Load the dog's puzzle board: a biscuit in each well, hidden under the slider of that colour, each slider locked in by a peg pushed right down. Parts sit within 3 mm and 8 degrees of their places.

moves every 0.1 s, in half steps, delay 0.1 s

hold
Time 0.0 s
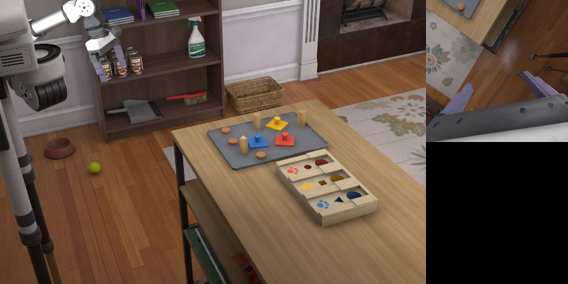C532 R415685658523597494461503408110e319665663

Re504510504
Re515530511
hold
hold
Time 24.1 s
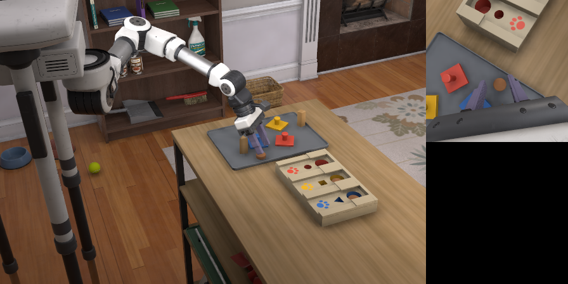C532 R534734613540589480456500410046e435655667

hold
R500510498
R500518496
R500520496
R498520498502500500482
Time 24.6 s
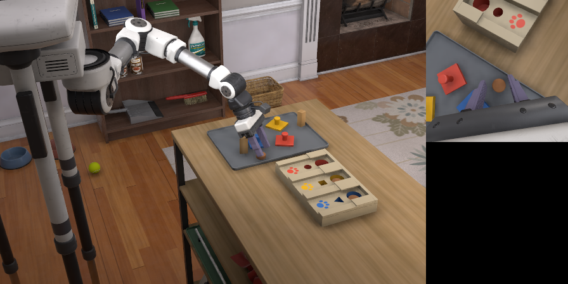C532 R534737612540589480456500410046e435656667

R498514500
R500506500500500500500
hold
hold
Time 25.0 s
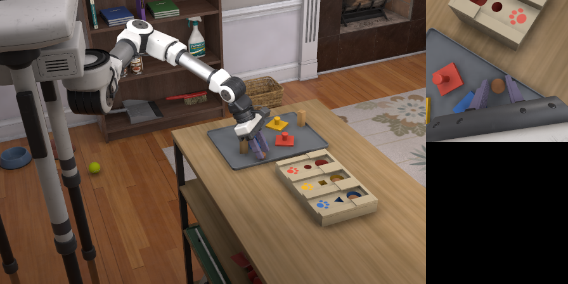C532 R534739612540590481456500410030e436658667

R500500500500500500497
hold
hold
R500500500500500500496
R500500500500500500509
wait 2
R500482500500502500490
R502466500500506500509
R506460498500510500500
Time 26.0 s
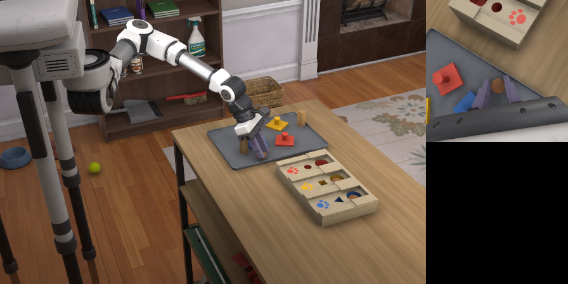C532 R534738612540590480455500410029e436657667

R512464493500512500500
R519466489500514500500
R525470487500516500490
R533474482500518500509
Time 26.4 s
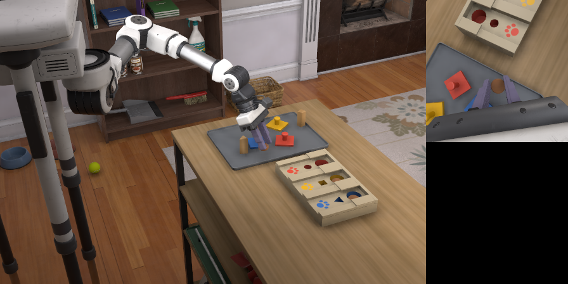C532 R536730611538590477448500415029e437654667

R541478478500520500500
R547486475500522500500
R553490473500526500500
R558492471500530500500
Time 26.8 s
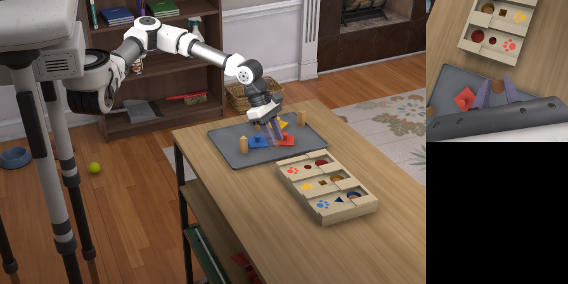C532 R545725606534590471435500424029e446655664

R562496468500532500500
R566498466500534500500
R570502464500534500500
R572504464500534500500
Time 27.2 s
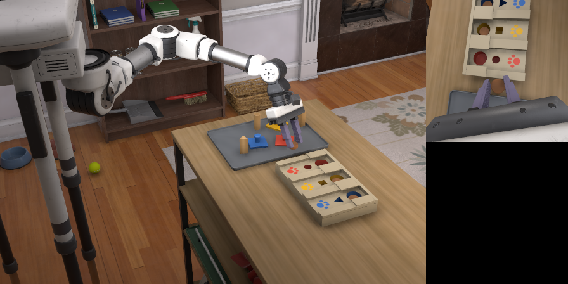C532 R558724599526590464419500442029e461661657

R568506466502530498500
R556508471502524498500
R543510478500516500500
R527516486500508500500
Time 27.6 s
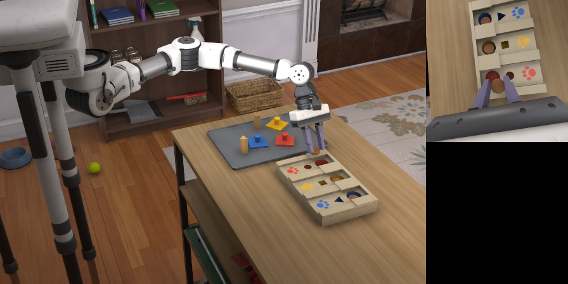C532 R572725591517590459408500462029e477666644

R512518495500504498500
R504510500
hold
hold
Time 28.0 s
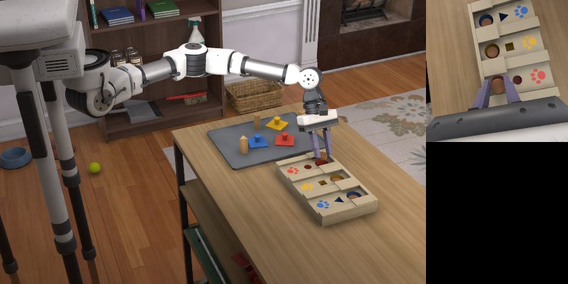C532 R576728590516589458406500466029e480668640

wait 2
R500510498
R502520496500502502500
R502524496
R500522498
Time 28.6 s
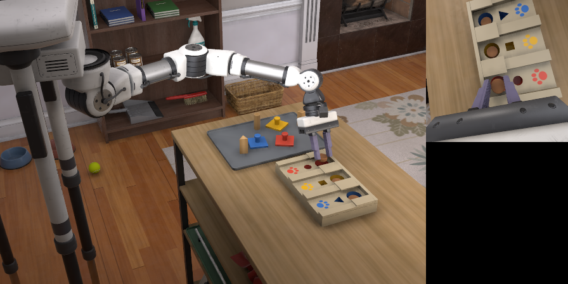C532 R576731589514590458406499467029e481670639

R500518500
R500512502500500498510
R500508500500500498505
R500504500500500500500
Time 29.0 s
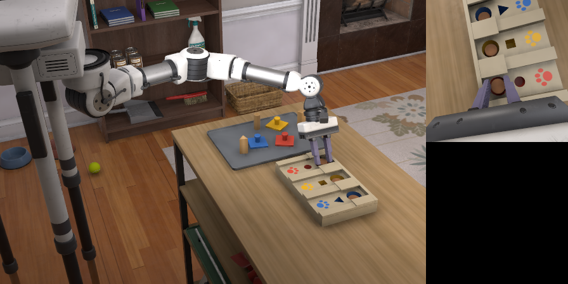C532 R576734589515590458406500467029e481672639

hold
hold
hold
hold
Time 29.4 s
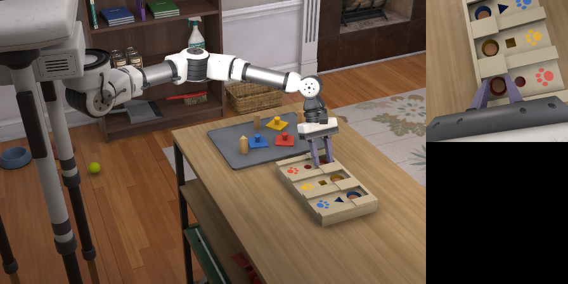C532 R576735589515590458406500467034e481672639

hold
R500484500
R498470502500498500509
R494468506498494500500
R487474513498492498500
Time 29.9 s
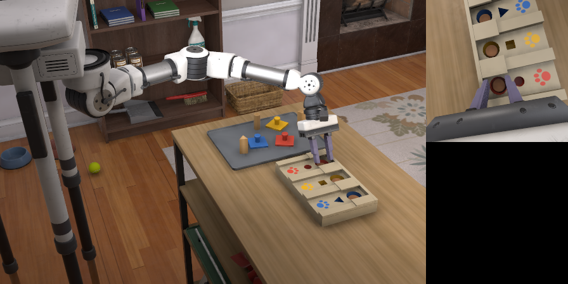C532 R576732589515590458406500466034e481670640

R477478523496488498500
R466482534494482498500
R456488543492476496500
R451492549490470495500
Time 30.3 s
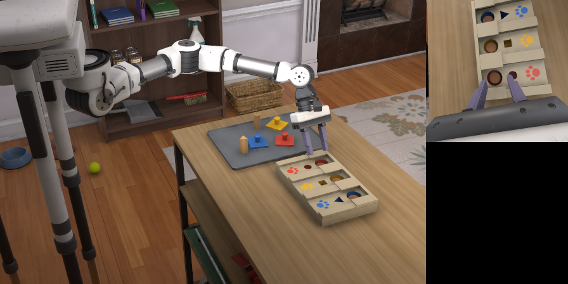C532 R571727594520588457410500457043e473668647

R449492551490468493500
R449494549490468493500
R451498547490468493500
R453500547492468492500
